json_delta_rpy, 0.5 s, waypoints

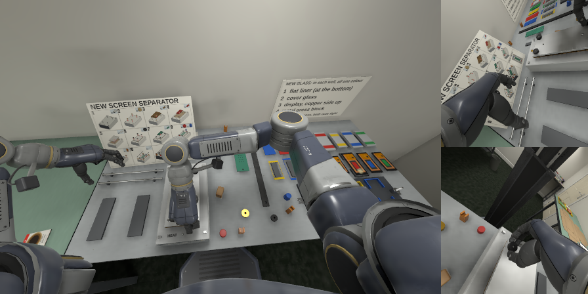R 234 66 112, 0 0 -100, -100 -1 0, 17, tips 14 31 124, 24 63 125, 6 63 125, -10 41 62, -21 40 56. L 393 360 172, 0 0 -100, -65 76 0, 86, tips 15 4 125, 23 -97 126, 7 -97 125, -10 -40 66, -22 -39 60. Base. Head -6 52. Camera 108 -5 622, 62 -6 -78, -10 -99 0

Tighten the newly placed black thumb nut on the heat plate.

{"right": {"position": {"x": -0.6, "y": -0.8, "z": 0.8}, "rotation": {"roll": 0.0, "pitch": 0.0, "yaw": -33.5}, "grip": 0.01, "thumb": {"thumb_x": 3.3, "thumb_y": 17.0, "thumb_z": -5.6}, "index": {"index_x": -1.7, "index_y": -9.9, "index_z": -3.2}, "middle": {"middle_x": 0.3, "middle_y": -8.2, "middle_z": -3.1}, "ring": {"ring_x": 0.1, "ring_y": 0.9, "ring_z": -4.8}, "little": {"little_x": -0.1, "little_y": 0.6, "little_z": -3.9}}, "left": {"position": {"x": 0.0, "y": -0.4, "z": 0.2}, "thumb": {"thumb_x": 0.1, "thumb_y": -0.1, "thumb_z": 0.0}, "index": {"index_x": 0.0, "index_y": -0.1, "index_z": 0.0}, "middle": {"middle_x": 0.1, "middle_y": 0.7, "middle_z": -0.1}, "ring": {"ring_x": 0.0, "ring_y": 0.0, "ring_z": 0.1}, "little": {"little_x": 0.2, "little_y": 0.0, "little_z": 0.1}}, "base": {"forward": -0.1, "left": 0.1, "turn_left": 0.0}}
